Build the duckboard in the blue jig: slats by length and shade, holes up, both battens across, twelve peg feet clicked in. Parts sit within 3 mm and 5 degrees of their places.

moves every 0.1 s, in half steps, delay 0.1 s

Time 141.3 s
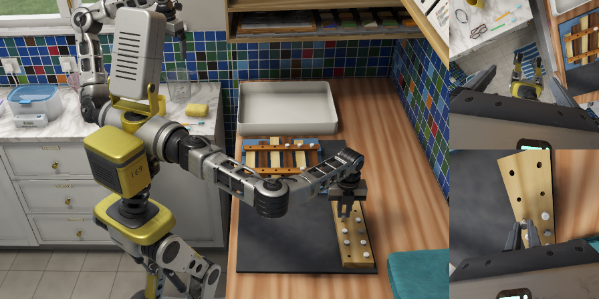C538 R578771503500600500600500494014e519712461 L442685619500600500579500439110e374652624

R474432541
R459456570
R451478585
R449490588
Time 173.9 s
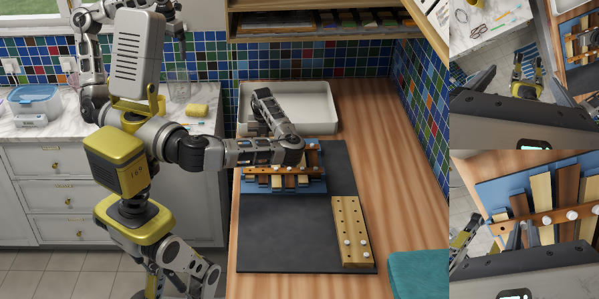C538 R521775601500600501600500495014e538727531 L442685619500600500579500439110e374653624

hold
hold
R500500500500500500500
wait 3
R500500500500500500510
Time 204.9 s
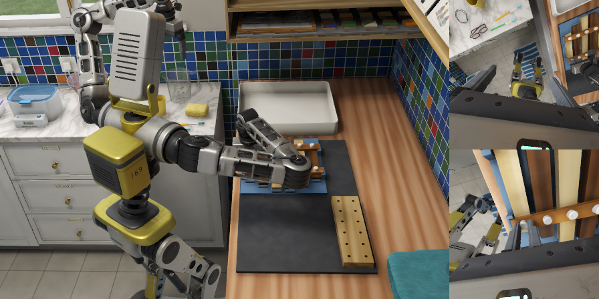C538 R507776567501600501600499494015e539725502 L442685619500600500579500439110e374653624

hold
R501518499
R501506499
R501504499
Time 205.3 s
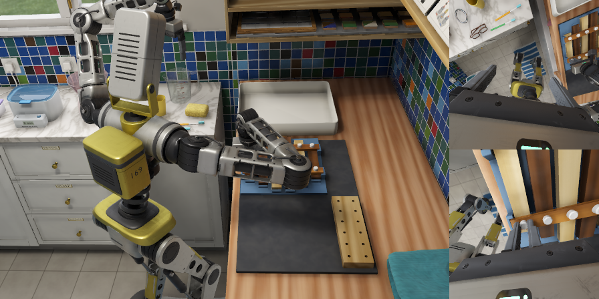C538 R507776567501600501600499494015e539725502 L442685619500600500579500439110e374653624

hold
hold
hold
R500500500500500500500
hold
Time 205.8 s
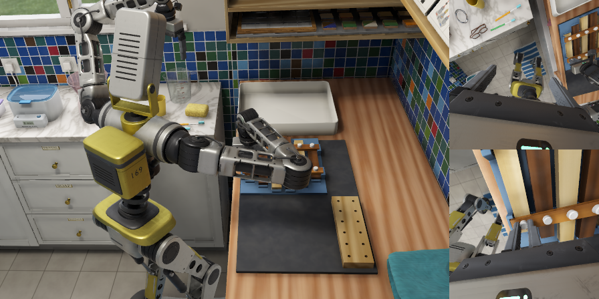C538 R507776567501600501600499494015e539725502 L442685619500600500579500439110e374653624

hold
hold
R500500500500500500510
R500500500500500500507
hold
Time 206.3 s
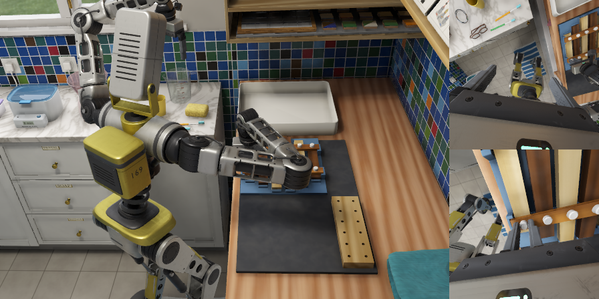C538 R507776567501600501600499494025e539725502 L442685619500600500579500439110e374653624

R501486499499500501500
R501468499
R503448497
R505434491499500499538
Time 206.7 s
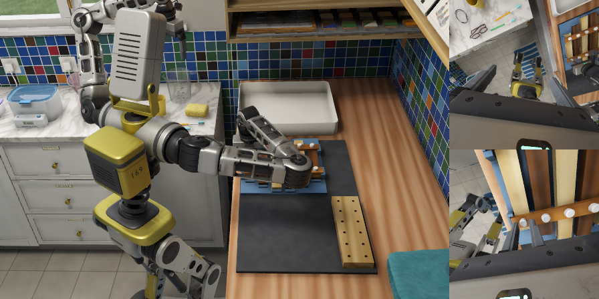C538 R508772567500600501600500494022e539724502 L442685619500600500579500439110e374653624

R517430478
R529434461
R538452445
R544472435
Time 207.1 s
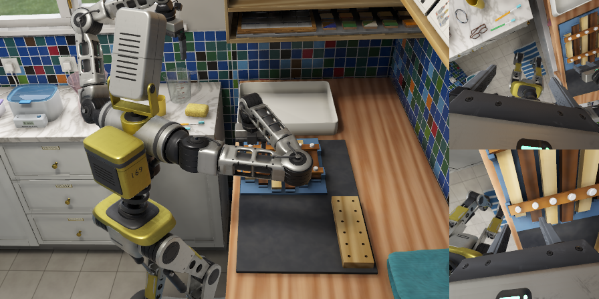C538 R511757562501600500600499494060e539718497 L442685620500600500579500439110e374653624

R546488436
R542496441
R533500454
R524500467
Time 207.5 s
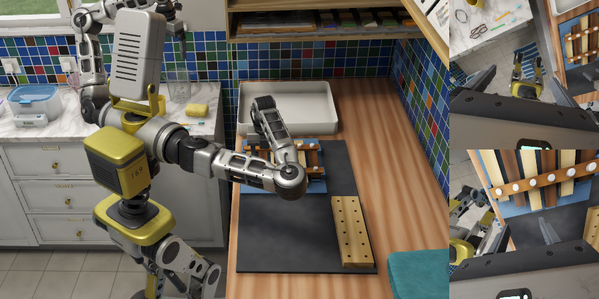C538 R521753548500600500600500494060e532715478 L442685619500600500579500439110e374653624

R513500482500500500500
hold
hold
hold
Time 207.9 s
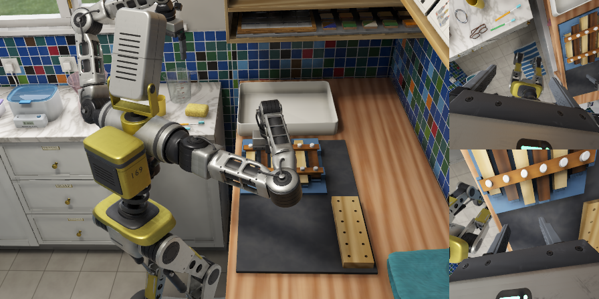C538 R524753543500600500600500495060e528714472 L442685619500600500579500439110e374653624

hold
hold
hold
hold
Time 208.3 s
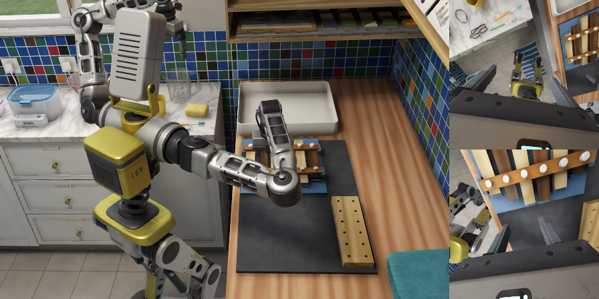C538 R524753543500600500600500494060e528714473 L442685619500600500579500439110e374653624

hold
hold
hold
hold
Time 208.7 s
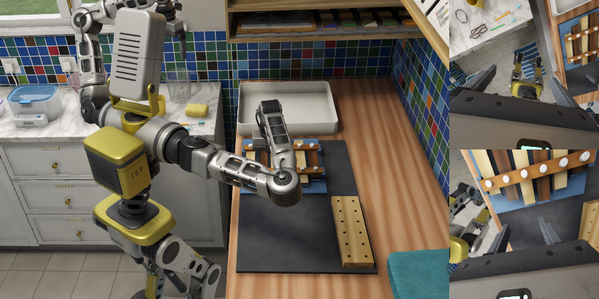C538 R524753543500600500600500494060e528714473 L442685619500600500579500439110e374653624

done
